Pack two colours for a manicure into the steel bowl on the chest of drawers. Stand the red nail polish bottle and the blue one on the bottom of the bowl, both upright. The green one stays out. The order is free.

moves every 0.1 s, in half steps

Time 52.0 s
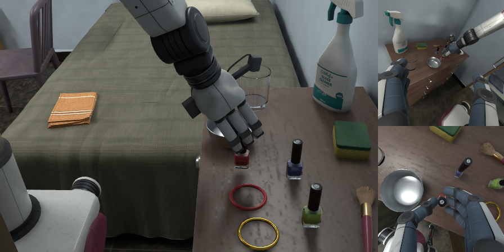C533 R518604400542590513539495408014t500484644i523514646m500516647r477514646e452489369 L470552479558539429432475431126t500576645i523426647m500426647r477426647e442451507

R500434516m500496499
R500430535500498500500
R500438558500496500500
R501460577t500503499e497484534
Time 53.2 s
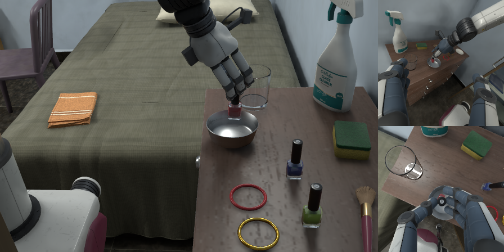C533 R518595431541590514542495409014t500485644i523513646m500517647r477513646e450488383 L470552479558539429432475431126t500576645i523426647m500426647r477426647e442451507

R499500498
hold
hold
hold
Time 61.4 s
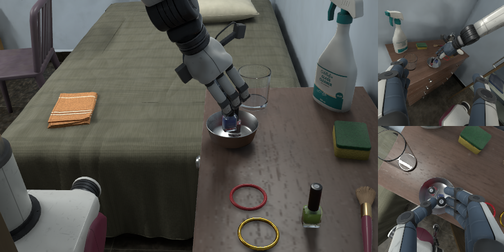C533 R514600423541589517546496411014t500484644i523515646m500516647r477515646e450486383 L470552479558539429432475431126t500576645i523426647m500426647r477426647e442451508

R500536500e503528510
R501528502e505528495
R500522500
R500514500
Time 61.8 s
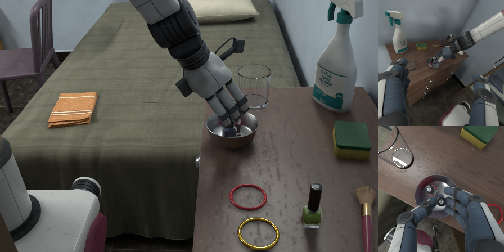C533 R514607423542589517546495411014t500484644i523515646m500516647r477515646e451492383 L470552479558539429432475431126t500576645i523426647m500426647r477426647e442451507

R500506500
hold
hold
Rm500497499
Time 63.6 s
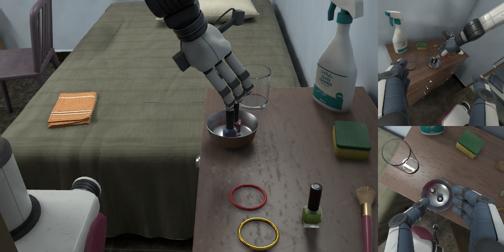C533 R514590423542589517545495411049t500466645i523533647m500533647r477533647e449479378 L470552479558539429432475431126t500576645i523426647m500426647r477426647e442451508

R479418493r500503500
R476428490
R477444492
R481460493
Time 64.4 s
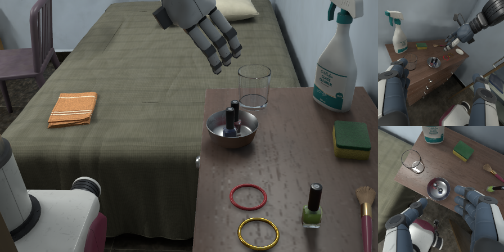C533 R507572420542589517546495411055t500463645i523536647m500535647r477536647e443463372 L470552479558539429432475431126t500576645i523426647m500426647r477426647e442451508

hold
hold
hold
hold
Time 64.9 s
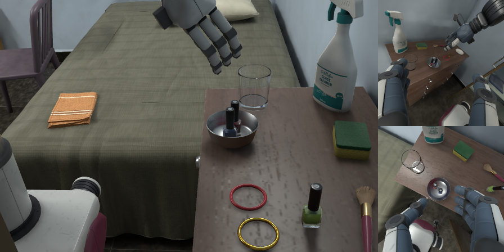C533 R507572420542589517546495411055t500463645i523536647m500535647r477536647e443463372 L470552479558539429432475431126t500576645i523426647m500426647r477426647e442451507

done
